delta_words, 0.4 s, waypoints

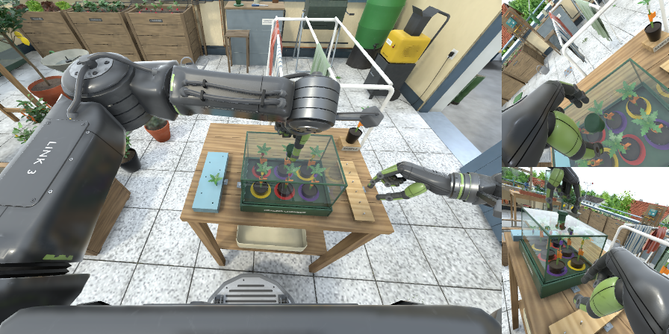R 343 428 256, -57 82 2, -53 -39 75, 10, tips 15 29 124, 15 65 125, 6 43 74, -10 40 66, -21 39 59. L 110 337 340, -1 100 5, -10 5 -99, 69, tips 15 -5 124, 24 -89 125, 7 -90 126, -10 -41 66, -22 -39 59. Base. Head 0 52. Camera 549, 0 78 62, 100 0 0

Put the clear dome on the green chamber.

R right 0 close 1t500499500i500500500m500500500r500500500l500500500 L left 46 up 36 near 21 tipaway 0 open 1t500500500i500499500m500500500r500501500l500500500 B500500500 E500500
